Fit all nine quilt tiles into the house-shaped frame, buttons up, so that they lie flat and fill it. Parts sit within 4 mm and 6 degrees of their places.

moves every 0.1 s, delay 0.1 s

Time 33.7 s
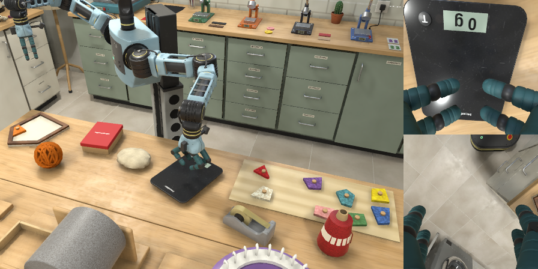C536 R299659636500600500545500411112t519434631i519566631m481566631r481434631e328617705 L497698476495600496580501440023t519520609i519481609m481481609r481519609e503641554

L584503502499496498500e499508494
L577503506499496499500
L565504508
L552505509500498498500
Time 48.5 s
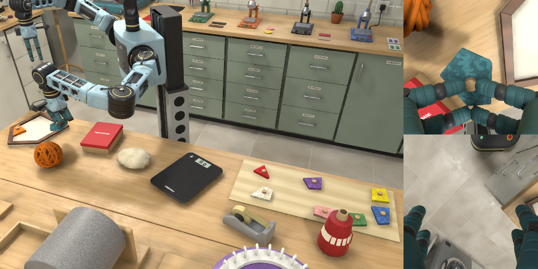C536 R306659633500600500544500410112t519434631i519566631m481566631r481434631e336617702 L362692534504600504432500573009t519512608i519487609m481494608r481506608e431651508

hold
hold
L496502503
L489504506
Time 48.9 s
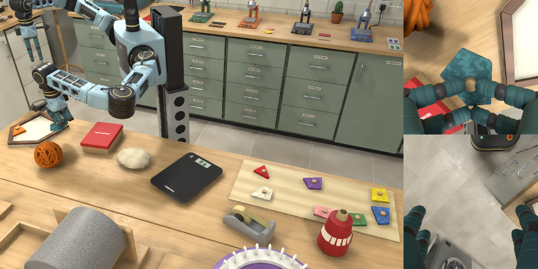C536 R306659633500600500544500410112t519434631i519566631m481566631r481434631e336617702 L362692534504600504432500573009t519512608i519487609m481494608r481506608e431651508

L474507509
L459508511
L441509511
L429509511
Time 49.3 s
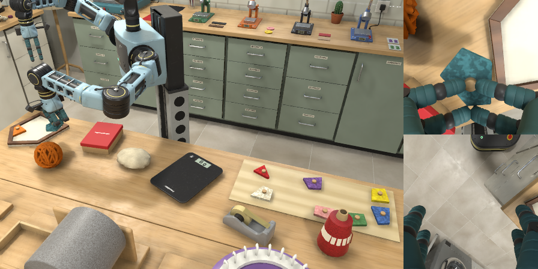C536 R306659633500600500544500410112t519434631i519566631m481566631r481434631e336617702 L353695537505600504432500573009t519512608i519487609m481494608r481506608e419653511

L424508511499499501500
L427508510
L440512509
L456517506
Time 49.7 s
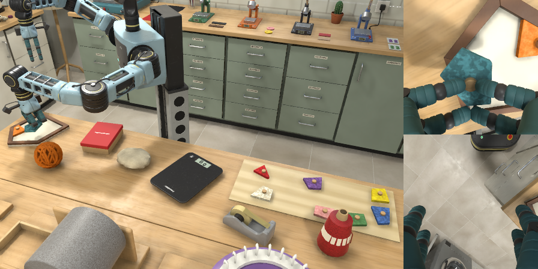C536 R305659633500600500544500410112t519434631i519566631m481566631r481434631e336617702 L328698540506600504431501573009t519512608i519487609m481494608r481506608e398652525

L475518503
L488516501
hold
L500505500
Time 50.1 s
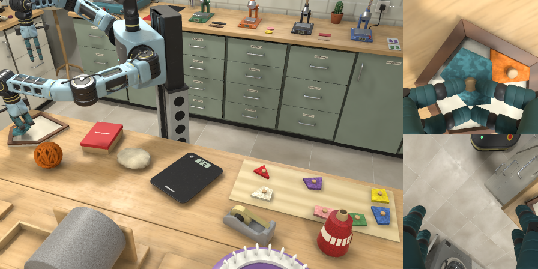C536 R305659633500600500544500410112t519434631i519566631m481566631r481434631e336617702 L319704541505600504431501573009t519512608i519487609m481494608r481506608e393653531

hold
hold
L501499500500500501500
hold
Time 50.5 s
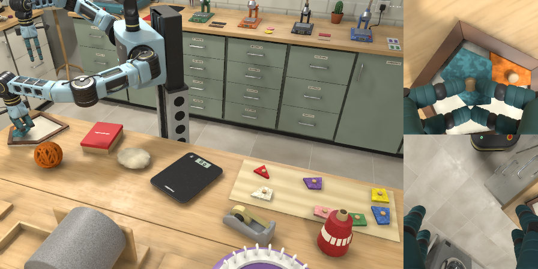C536 R305659633500600500544500410112t519434631i519566631m481566631r481434631e336617702 L319705541504600503431500573009t519512608i519487609m481494608r481506608e393654531

hold
L502500499
L501502499500501500500
L501504498
L501506499
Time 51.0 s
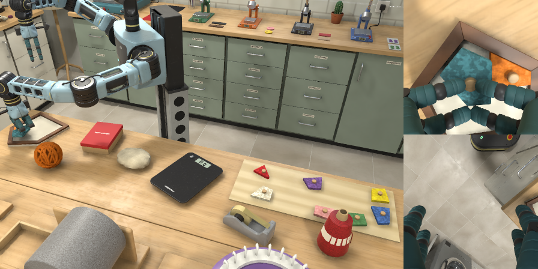C536 R306659633500600500544500410112t519434631i519566631m481566631r481434631e336617702 L319705541504600503432500573009t519512608i519487609m481494608r481506608e393654531

L502509500
L502511500
L501510500
L500507499
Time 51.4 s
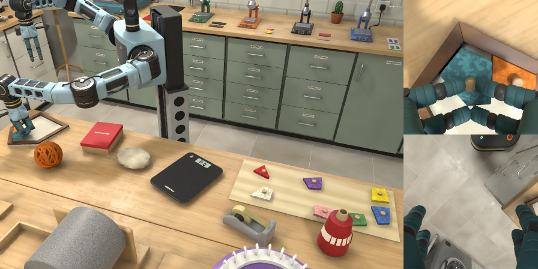C536 R305659633500600500544500410112t519434631i519566631m481566631r481434631e336617702 L319708541504600503432500573009t519512608i519487609m481494608r481506608e393655531

L498503499
L498501498
L499501498
L500502499
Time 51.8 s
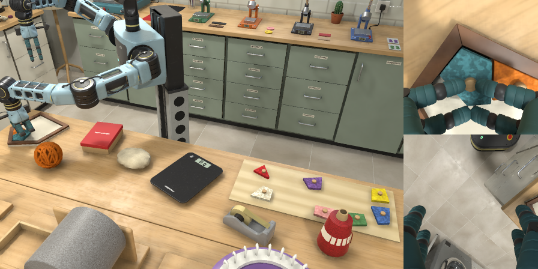C536 R305659633500600500544500410112t519434631i519566631m481566631r481434631e336617702 L318710540504600503432500573009t519512608i519487609m481494608r481506608e392656532

hold
hold
hold
hold
